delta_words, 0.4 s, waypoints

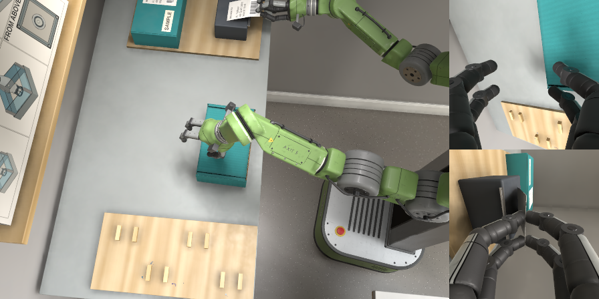R 115 1164 915, -97 19 12, -19 -98 2, 0, tips 18 -3 146, 18 8 146, -18 6 146, -18 -5 145. L -70 1112 428, -45 87 18, 81 49 -33, 69, tips 18 43 147, 18 -42 147, -18 -42 147, -18 42 147. Base. Camera 1287, 0 94 34, 100 0 0

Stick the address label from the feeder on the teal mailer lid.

R left 2 up 37 near 3 tipnear 2 tipright 18t500513493i500483492m500483491r500515492 L down 1 near 2 tipaway 0 open 21t500509500i500488500m500488500r500510500 B500500500
